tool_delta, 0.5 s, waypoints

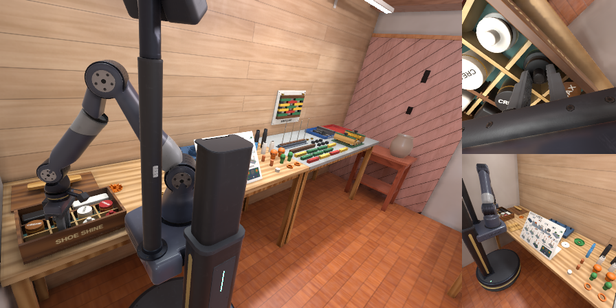R -505 620 650, 0 100 0, 21 0 -98, 25. Base. Camera 688, 5 39 92, 99 -12 0

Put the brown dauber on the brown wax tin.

R518471447501503503507 B500500500
